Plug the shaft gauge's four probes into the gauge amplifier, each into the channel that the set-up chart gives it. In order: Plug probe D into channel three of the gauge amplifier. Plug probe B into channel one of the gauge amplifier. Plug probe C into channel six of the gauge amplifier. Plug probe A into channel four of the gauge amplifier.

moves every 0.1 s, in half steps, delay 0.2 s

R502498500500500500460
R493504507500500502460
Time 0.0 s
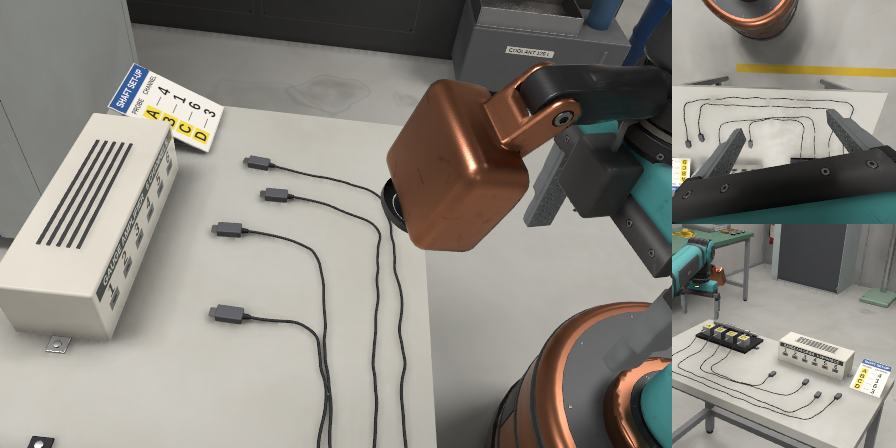C547 R549573308500600500520500402110

R478514516500502502460
R453532531499504506462
R427550547500506508500
R407564560499508514500
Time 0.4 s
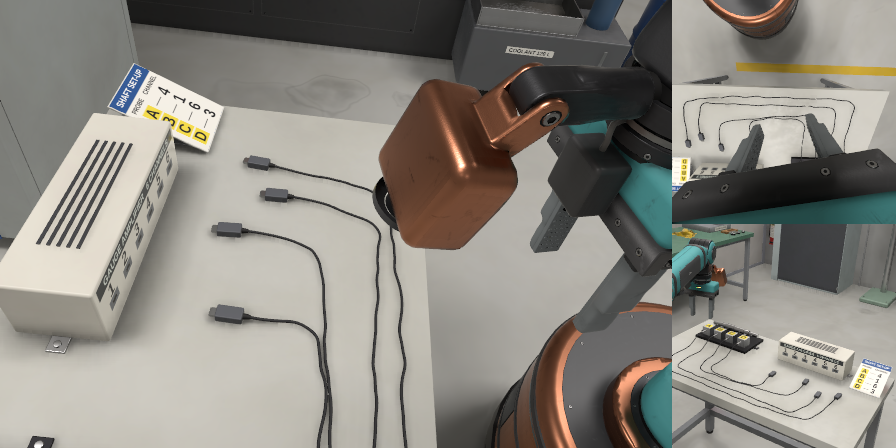C547 R546575310499600500519500402038

R396574567499510516500
R393580569499512520500
R392582571499512522500
R392586569499514524500
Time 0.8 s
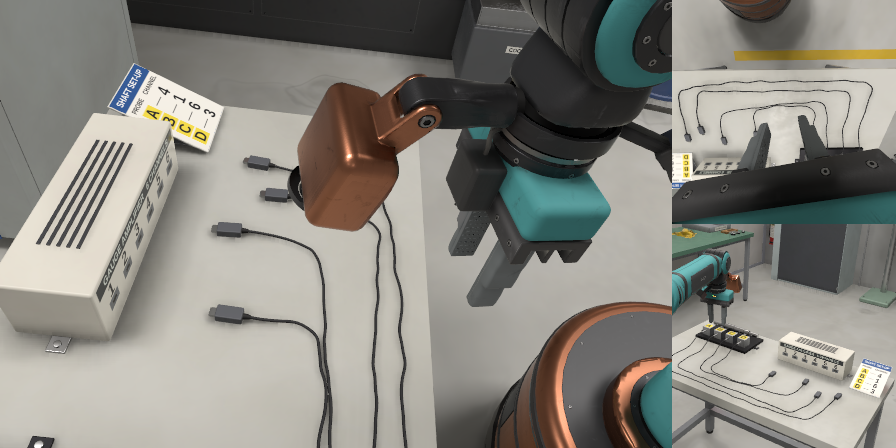C547 R530586320492600499514500401038

R394586567499514524500
R396590567500514524500
R396592566501514524500
R400596564501514524500
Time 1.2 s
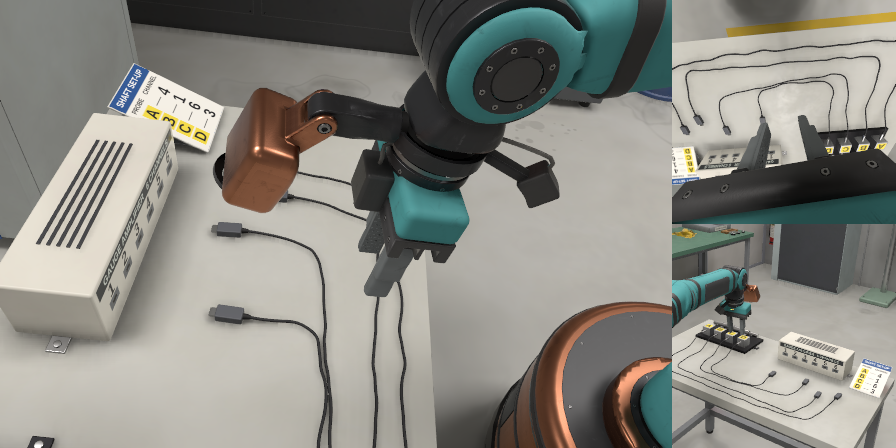C547 R513600330480598500506501400038

R403600561500514524500
R407604559500514524500
R412608557499512522500
R417614553499512520500
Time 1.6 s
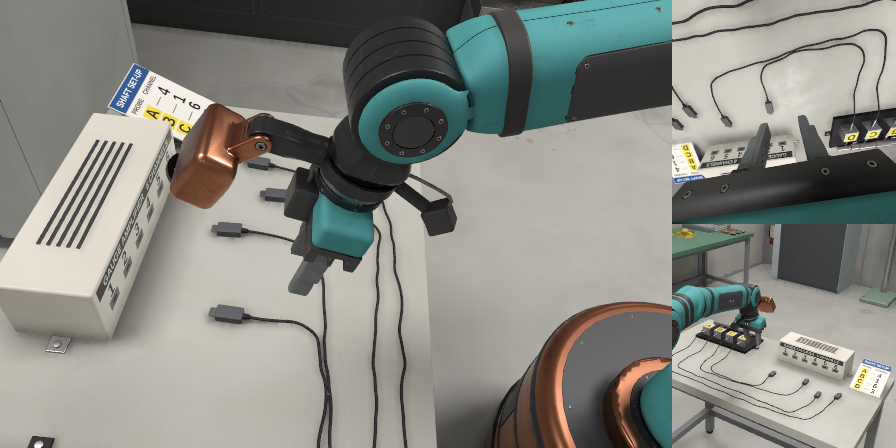C547 R497616340468595501499501400038

R424616548499510516500
R438606540499508512500
R453588530501504508500
R472558520
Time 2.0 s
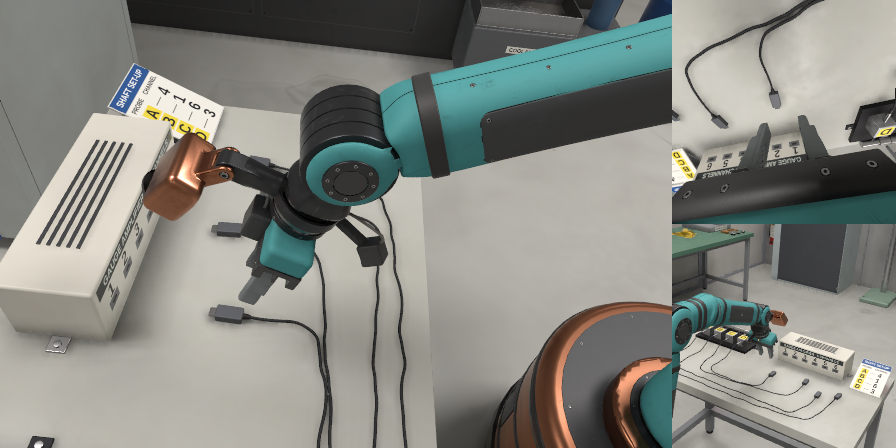C547 R484634348460592503493500400038

R487530508
R496510503
hold
hold
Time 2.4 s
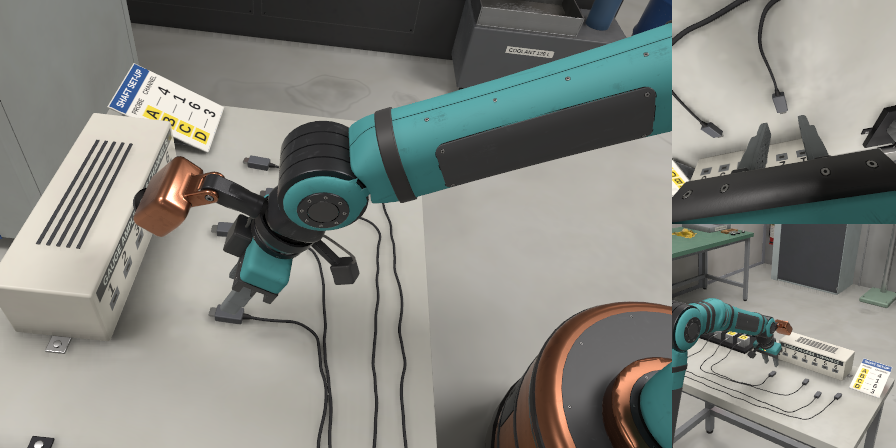C547 R481642351458591503492500400038

hold
hold
hold
R502496498
R502494498
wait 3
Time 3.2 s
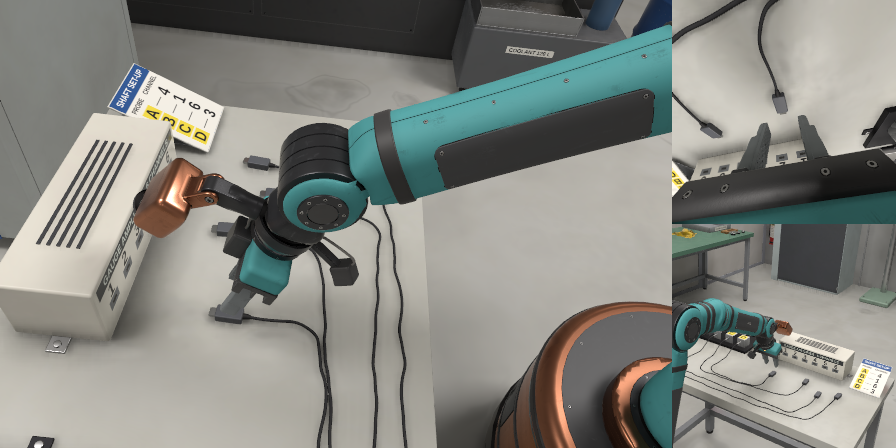C547 R481642351458591504492500400038

R502500500
R500514502
R501534504500502500500
R499554504500504500500
R499566504
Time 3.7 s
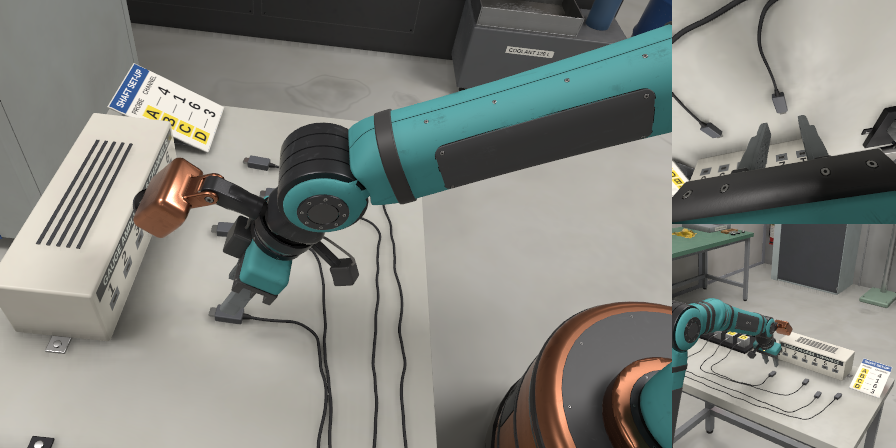C547 R481643351458591504492500400038

R500560502
R502544500
R502526500
hold
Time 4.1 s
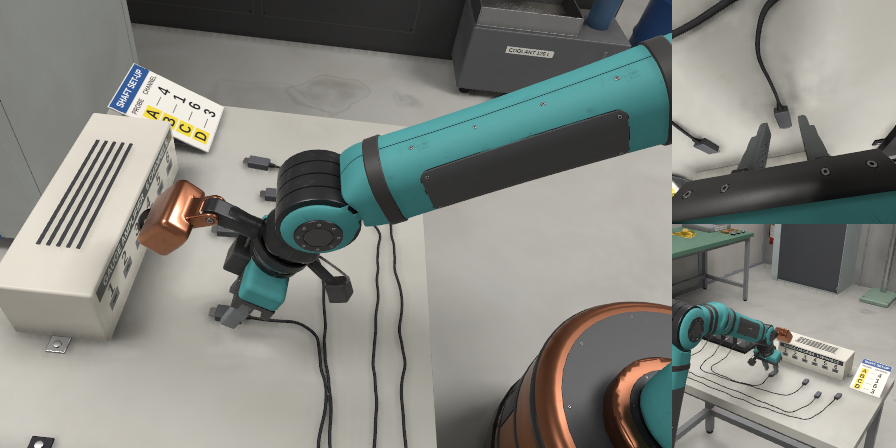C547 R480652351458591504490500400038

R502502500
R502498500500500500462
hold
hold
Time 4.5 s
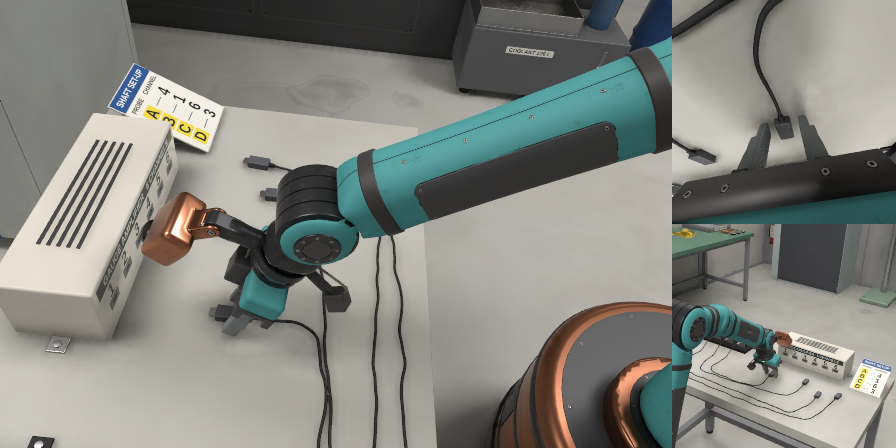C547 R480655351458591504490500400038

hold
hold
hold
R502482500
R499464506
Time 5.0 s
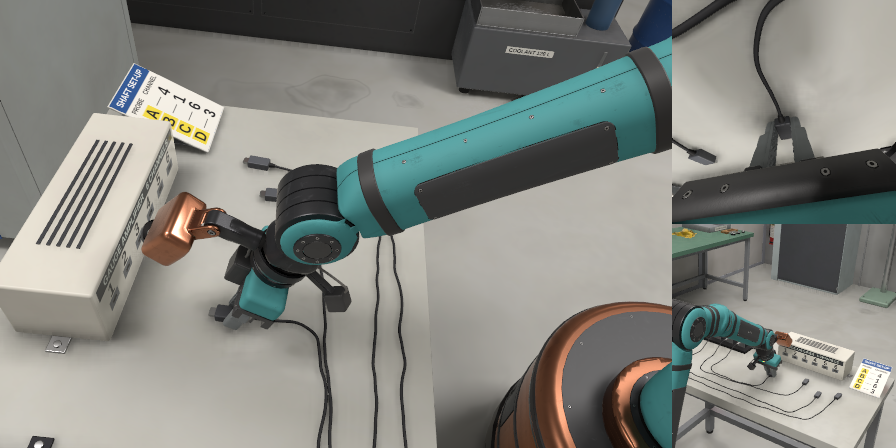C547 R480655351458591504490500400019

R488444528
R474438555500498500500
R456448584500496500500
R444466599500494500500
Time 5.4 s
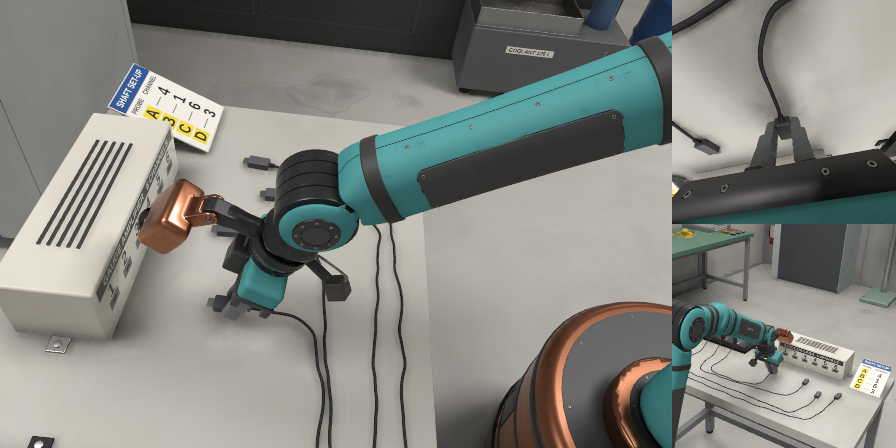C547 R479649355458591504491500400019

R435486596
R434500581500496502500
R442508556
R454508532
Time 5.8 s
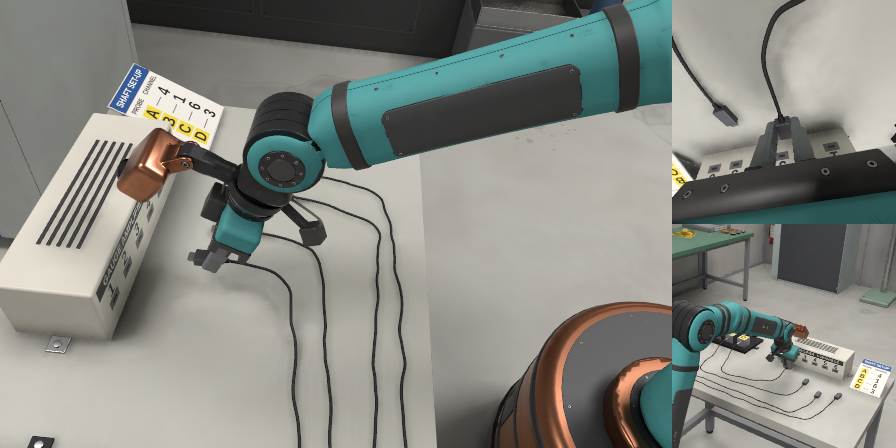C547 R469645369459591502493500400019

R471506513
hold
hold
hold
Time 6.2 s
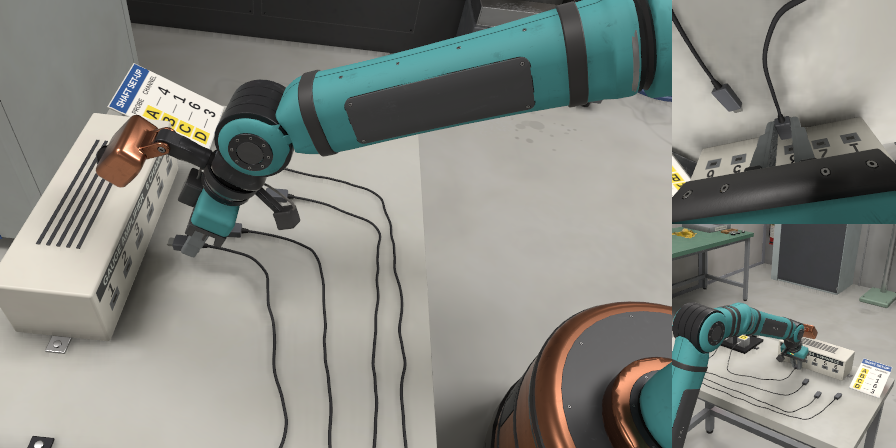C547 R463647374458591502494500400019

hold
R486496500
R470496502
R460496501
R458496501
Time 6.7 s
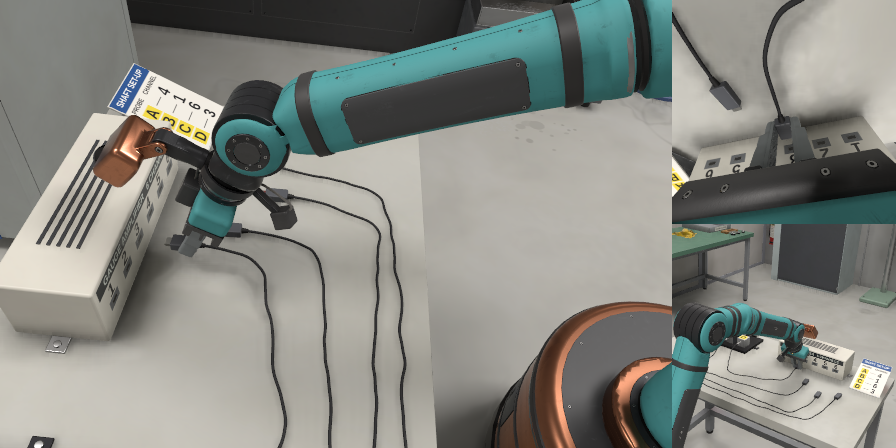C547 R461647374458591502494500400019

R466496500
R472496501
R478496501
R478496501
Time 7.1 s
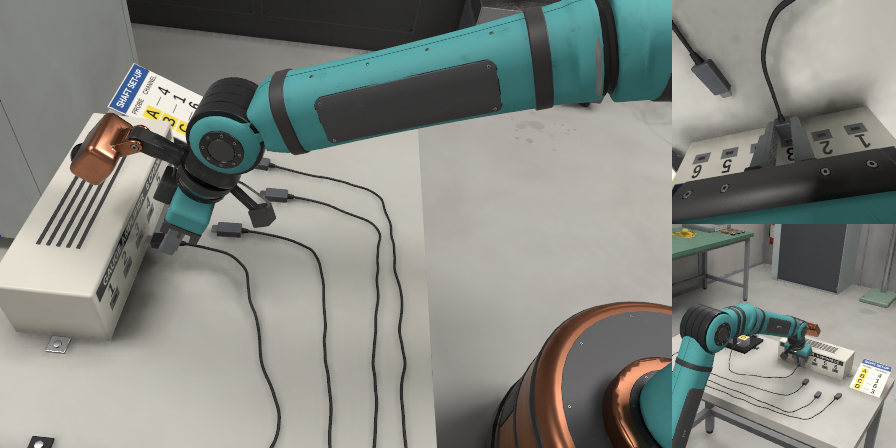C547 R455647374458591502494500400019

R476496501
R476496501
R478496501
hold
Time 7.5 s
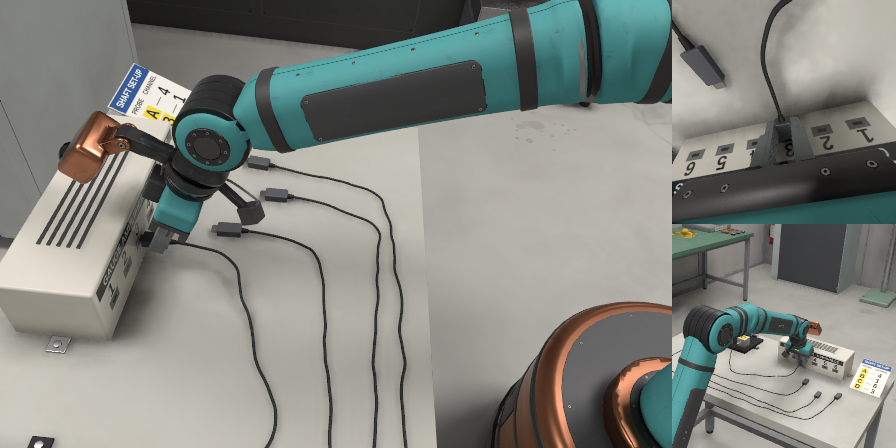C547 R452647374459591502494500400019

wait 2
R494496499
R498496498
R502496500
R504496500
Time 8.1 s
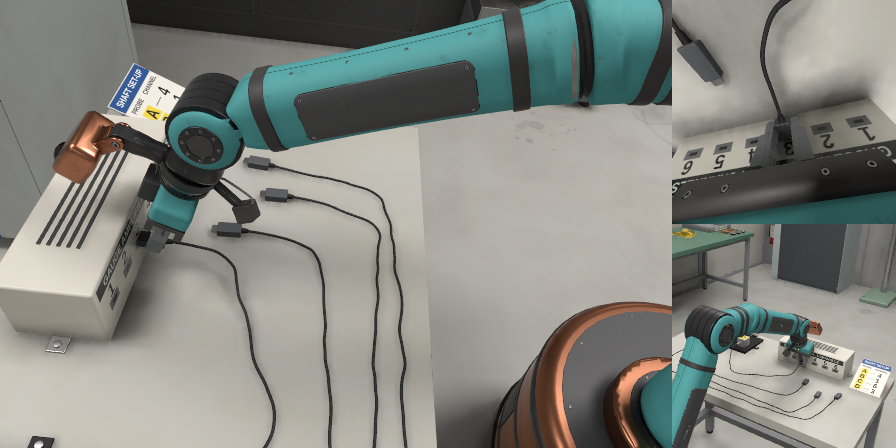C547 R451647374460591502494500400019

R504496500
hold
hold
hold
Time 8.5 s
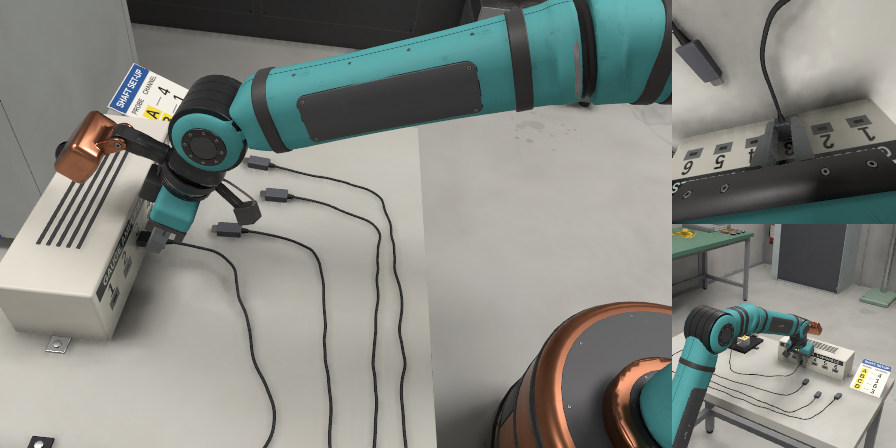C547 R451647374458591502494500400019

hold
R506494499
hold
hold
R506494499500500500517
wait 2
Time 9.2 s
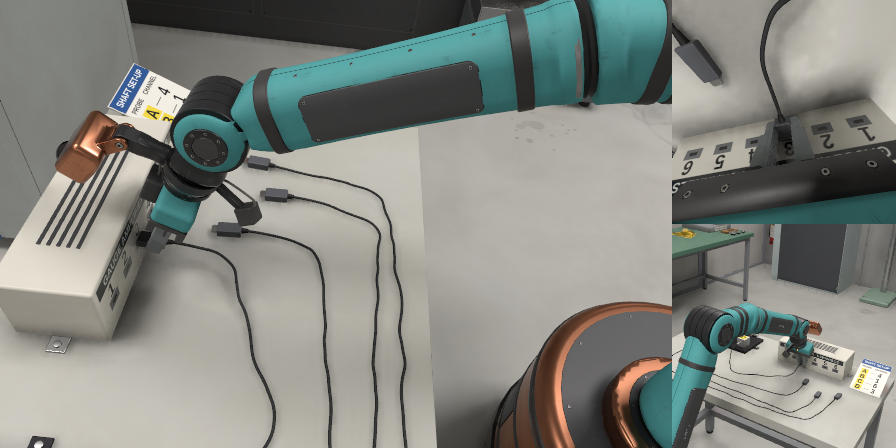C547 R451647374457590502494500400022

hold
R506490499
R516472500
R540452511
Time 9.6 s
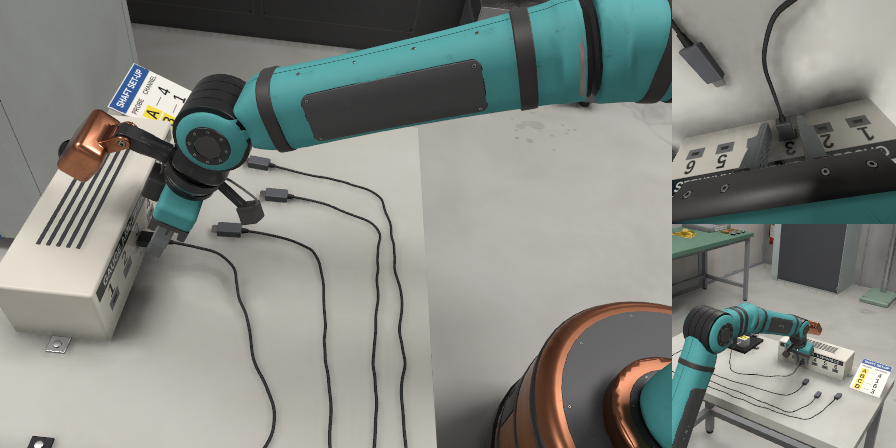C547 R452646375458591502494500400036

R566436532500500500503
R589440558
R604452580500498500500
R610474596
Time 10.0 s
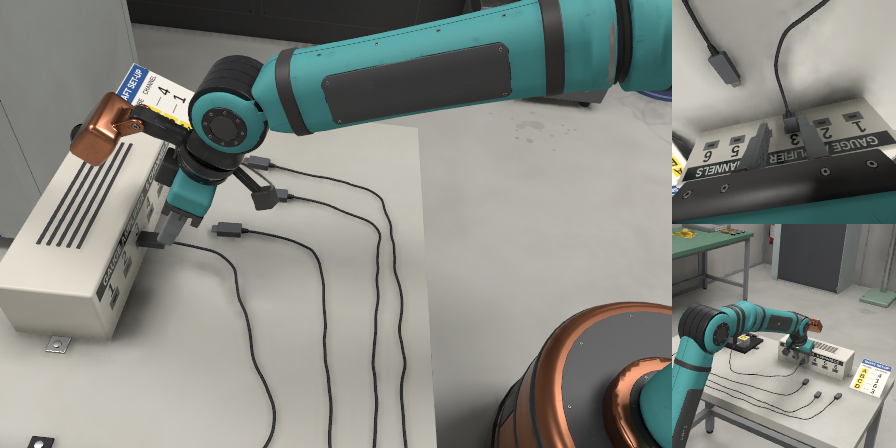C547 R460638378458591502494500400039

R610492602
R608506605502498498500
R606516605
R594524593
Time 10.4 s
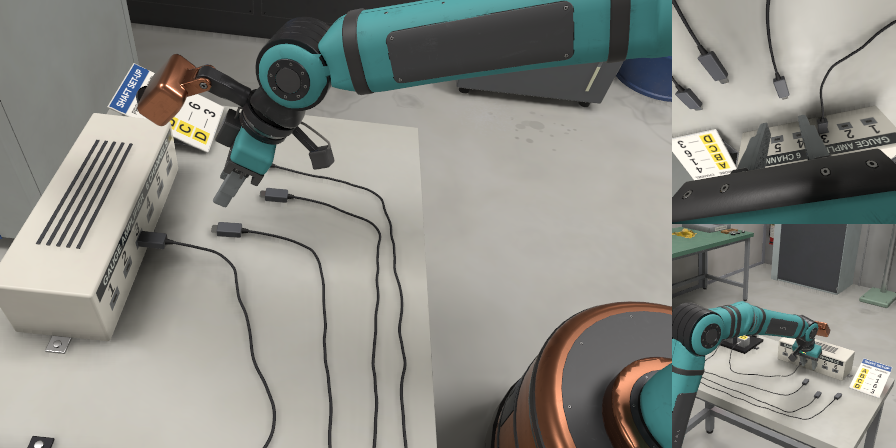C547 R477636394457590502495500400039

R578526574500498500500
R553520549
R531512527
hold
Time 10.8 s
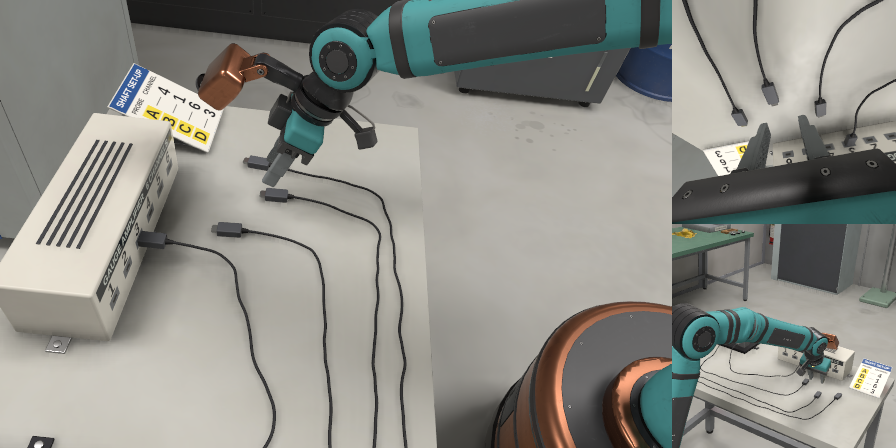C547 R490640407457590501496500400039

hold
hold
hold
hold
hold
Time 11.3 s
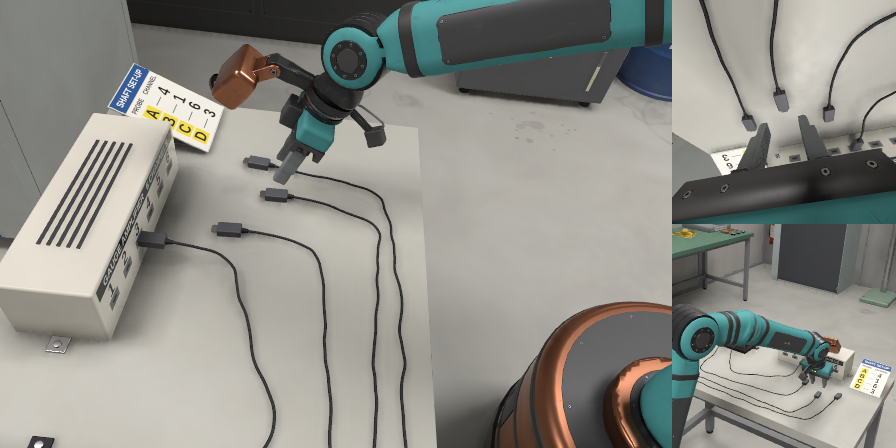C547 R491641409458591501496500400039

R500498498
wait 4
R502514498
R500534498
R500556498
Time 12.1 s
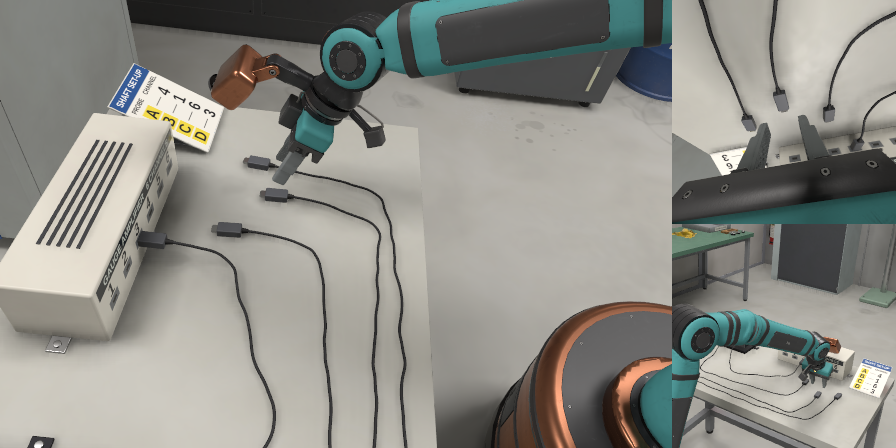C547 R491641409458591501496500400039

R500566500
R502560500
R502544500
R504526498
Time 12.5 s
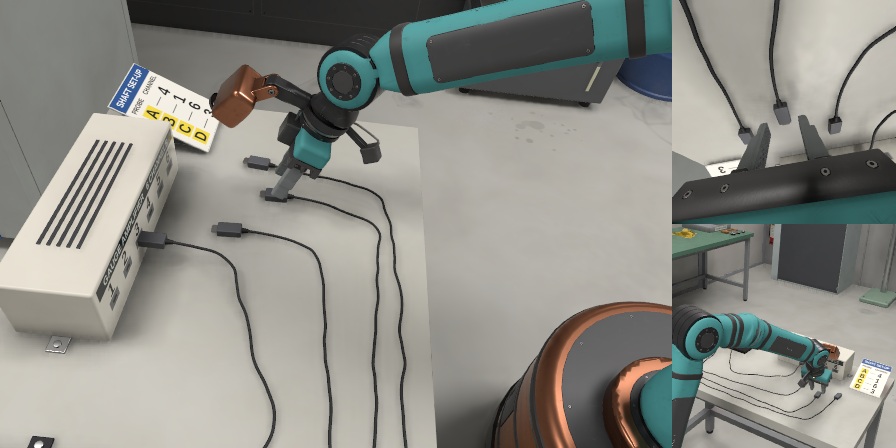C547 R491651409458591501496500400039

R504512498502500500500
hold
R502498500500500500461
R502496500500500500500
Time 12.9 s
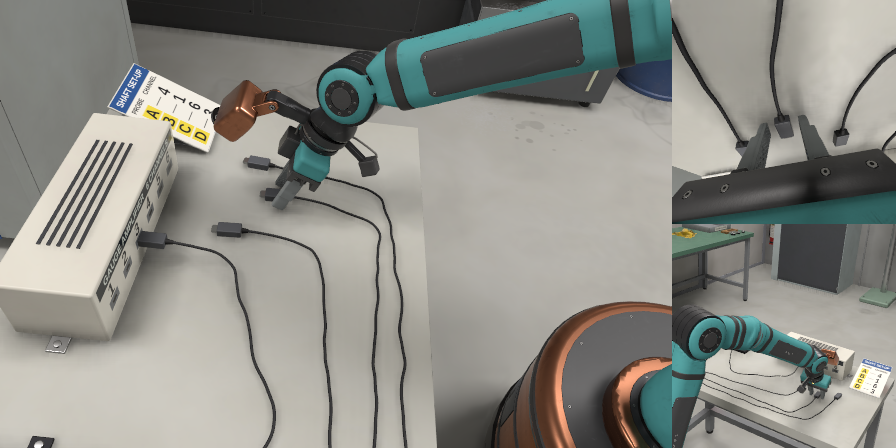C547 R491655409458591502496500400039

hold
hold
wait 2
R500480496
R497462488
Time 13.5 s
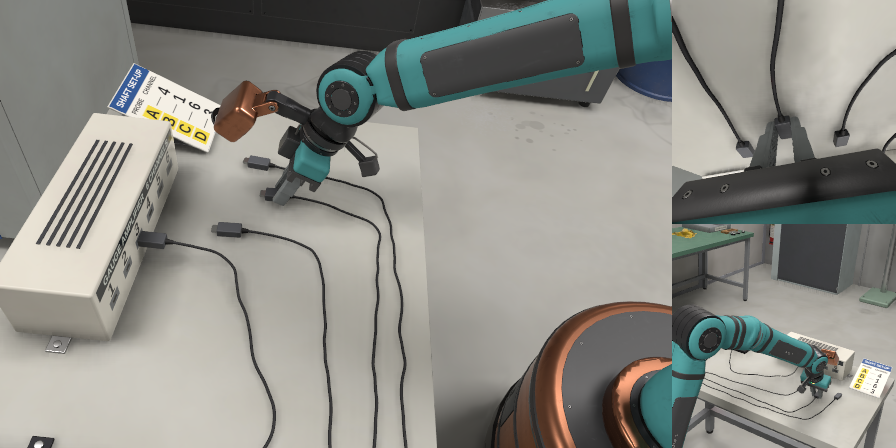C547 R491655409458591502496500400019

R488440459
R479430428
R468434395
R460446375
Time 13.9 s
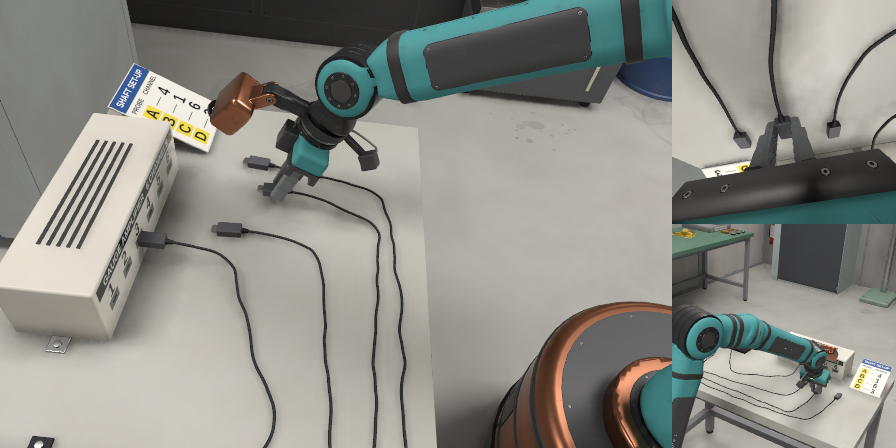C547 R490648404458591502496500400019

R455462364500502500500
R453474360
R448484358
R445492359498502502500
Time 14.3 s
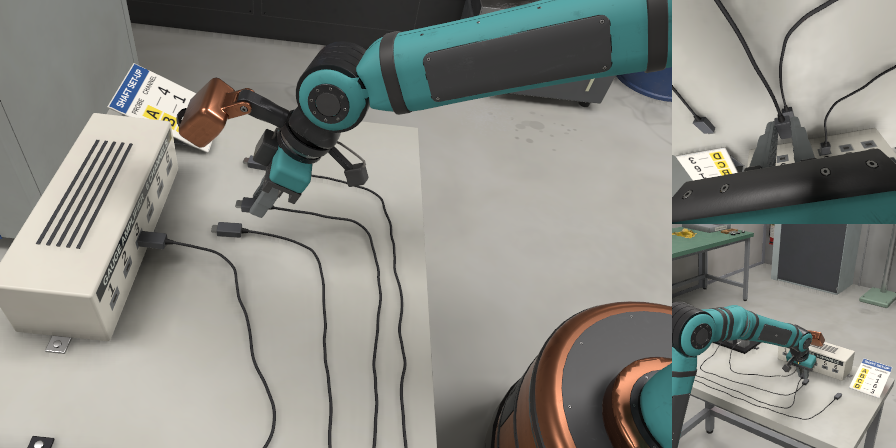C547 R483641384458591503495501400019

R441500359
R437508364
R434520381500502500500
R433526401
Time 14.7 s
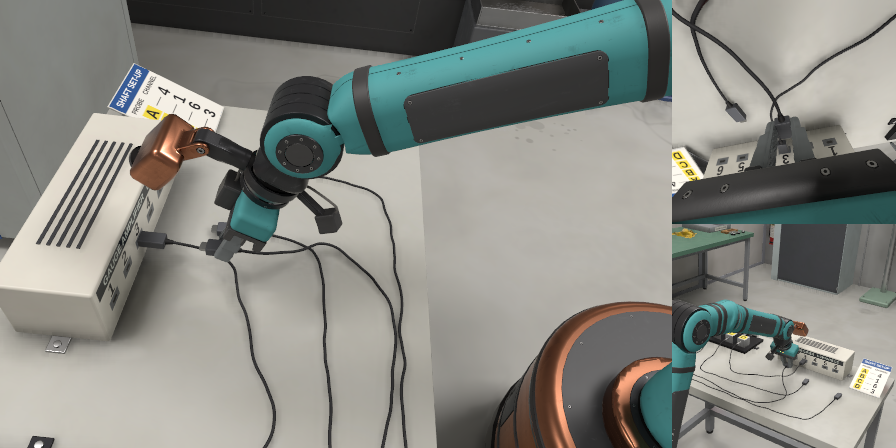C547 R473641362458591503494500400019

R440528434
R449522462
R470514484
R485504494
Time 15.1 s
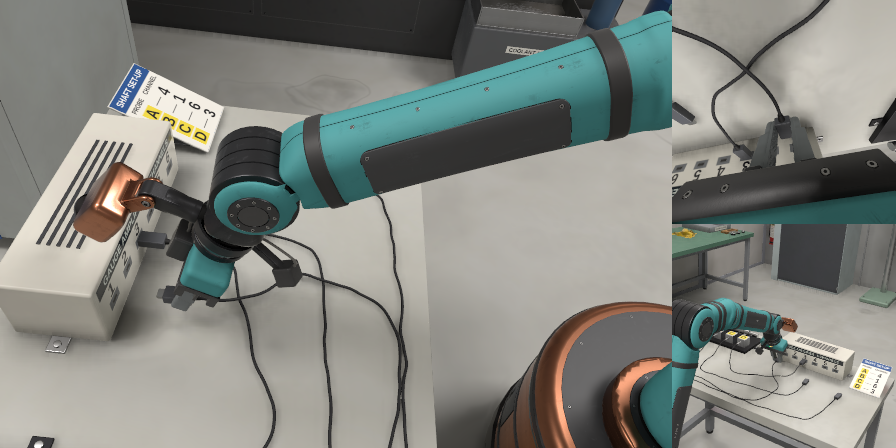C547 R463646349458591503493501400019

hold
hold
hold
R486496502
R470496504
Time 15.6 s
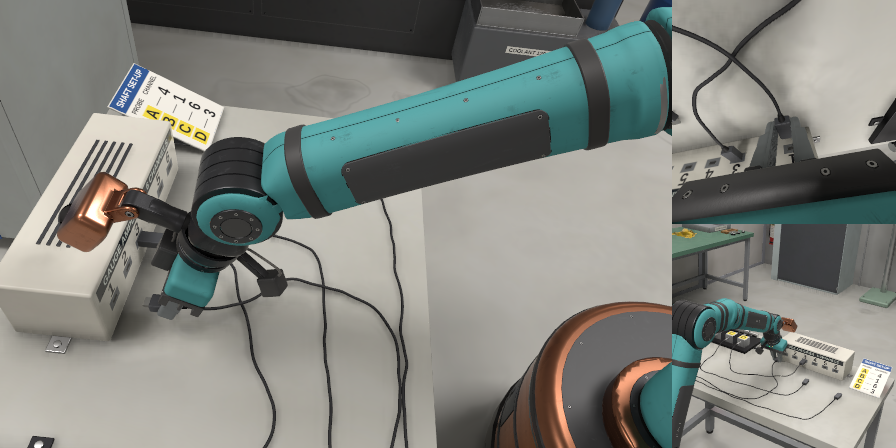C547 R461646348458591503494500400019

R458498503
R458498503
R466498502
R472496501
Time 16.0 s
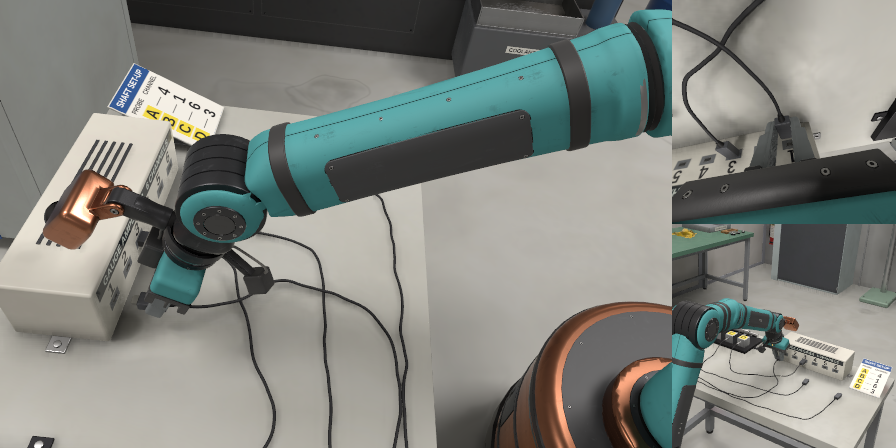C547 R455647349458591503494500400019

R476496501
R478496501
R478498501
R476496501
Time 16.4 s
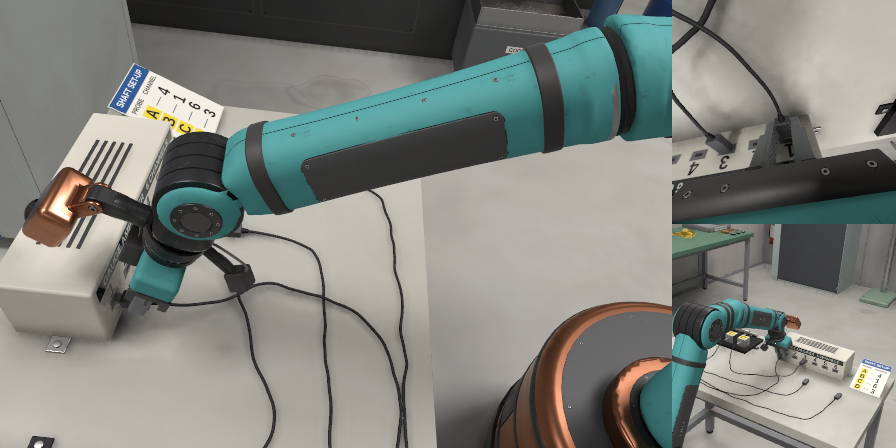C547 R451646349458591503494500400019

hold
R486498500
hold
hold
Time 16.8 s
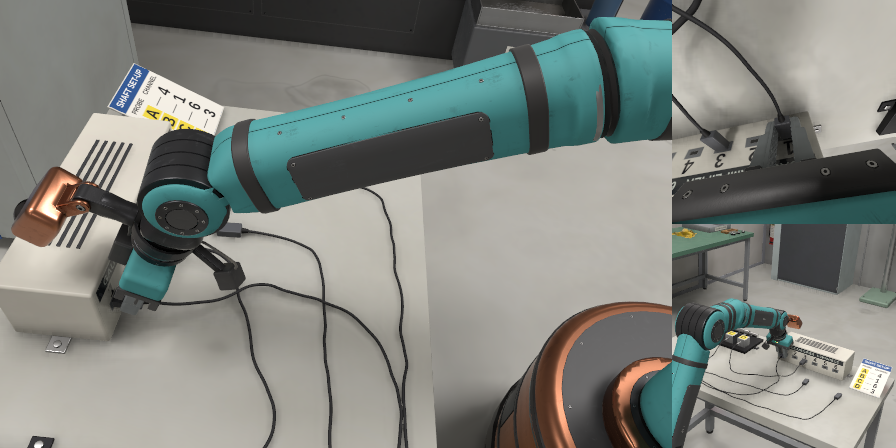C547 R450646349460592503494500400019

R494498499
R498498500
R502498500
R504498500
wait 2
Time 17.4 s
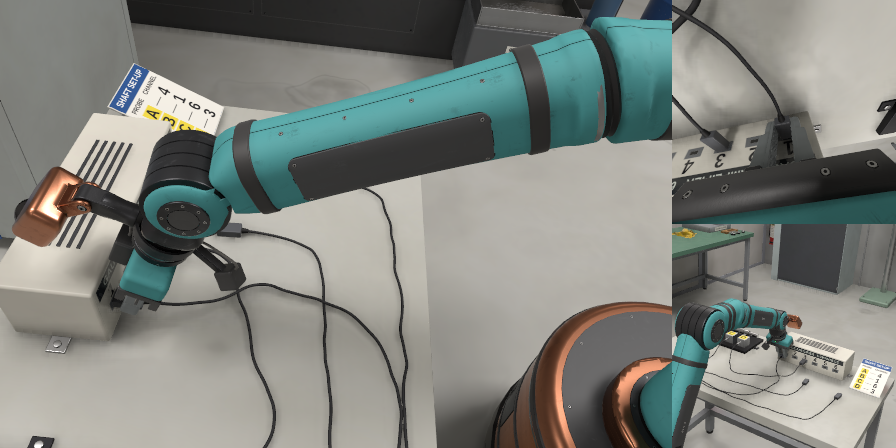C547 R450646349459591503494500400019

hold
R504496500500498500517
hold
hold
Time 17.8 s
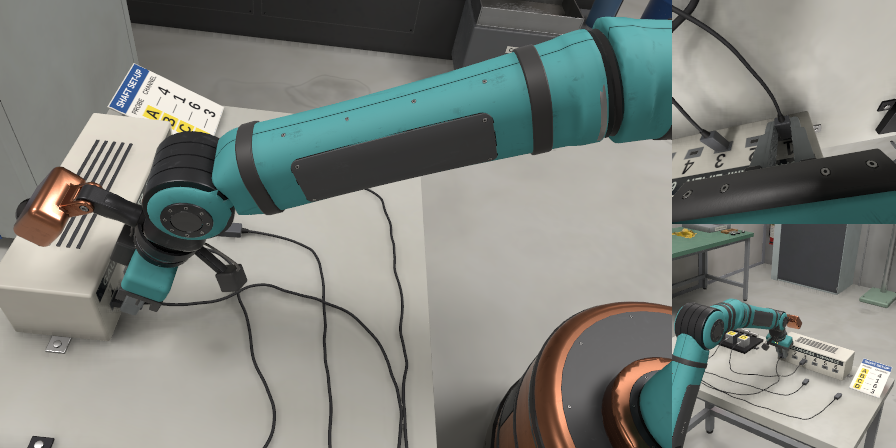C547 R450646349458591503494500400019

hold
R506488499
R514474500
R530454513
R548438537500500502503
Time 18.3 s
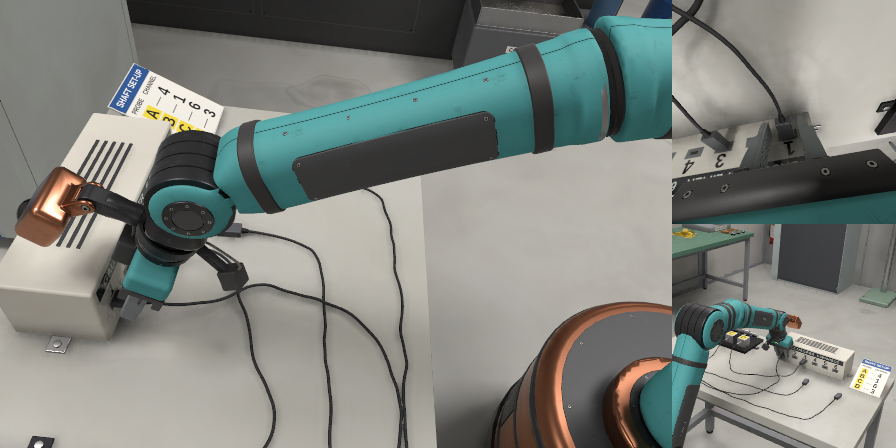C547 R450646350458591503494500400036

R564438565500498500500
R571452593500496500500
R570474611500496500500
R567492620500494500500
